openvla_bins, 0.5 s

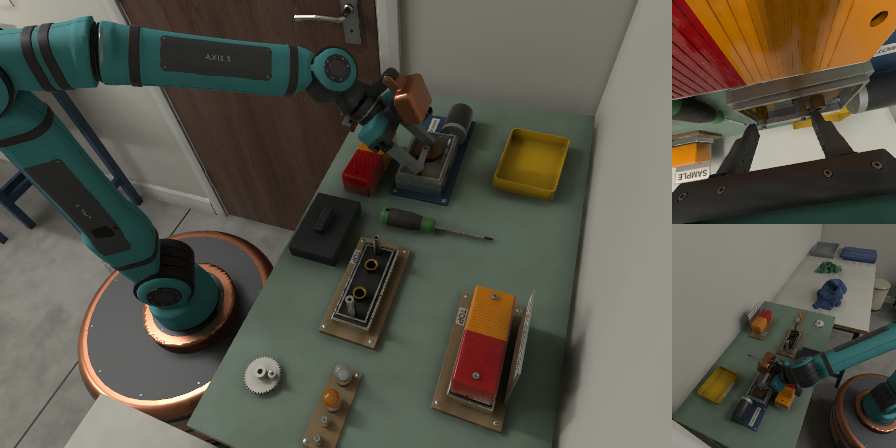R 163 -135 881, 78 57 25, 38 -76 53, 66. Camera 693, -14 -61 -78

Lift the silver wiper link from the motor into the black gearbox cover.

127 125 123 127 127 128 121
